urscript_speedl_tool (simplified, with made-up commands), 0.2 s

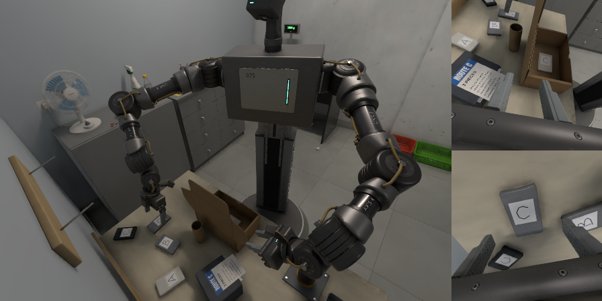R -383 768 560, -15 97 -19, 79 0 -61, 102. L 29 639 354, -61 57 54, 66 0 75, 40. Base. Camera 831, -6 62 78, 100 10 0

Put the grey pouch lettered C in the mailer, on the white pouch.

right: speedl(in_tool([0.031, 0.001, 0.117, 0.00, 0.00, 0.00]), a=5)
right: rq_move(50)
left: speedl(in_tool([0.000, 0.000, 0.000, 0.00, 0.00, 0.00]), a=5)
left: rq_move(161)
set_base([0.000, 0.000, 0.00])
